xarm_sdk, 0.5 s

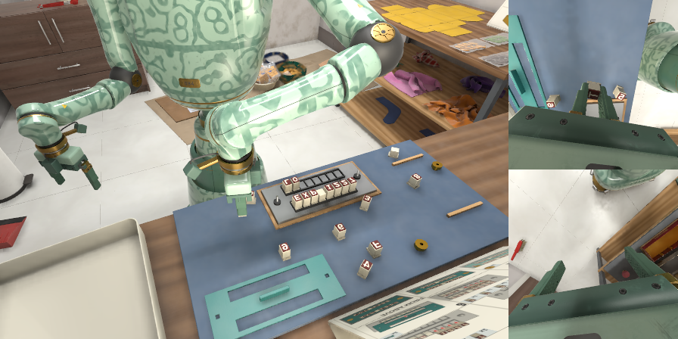R 366 -303 2, 0 0 -100, 0 100 0, 110. L 432 205 84, 1 0 -100, -96 -29 -1, 19. Base. Camera 829 348 585, -70 -19 -69, -22 97 -5
right.set_servo_cartesian([365.8, -303.3, 1.6, 179.9, -0.1, -180.0])
right.set_gripper_position(850)
left.set_servo_cartesian([431.7, 205.0, 84.5, -179.6, -0.1, -73.2])
left.set_gripper_position(146)
base.move(0.0, 0.0, 0.0)

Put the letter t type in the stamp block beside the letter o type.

right.set_servo_cartesian([365.4, -303.0, 2.2, 180.0, 0.0, -180.0])
left.set_servo_cartesian([339.6, 287.0, 95.0, -180.1, 0.2, -62.5])
left.set_gripper_position(85)
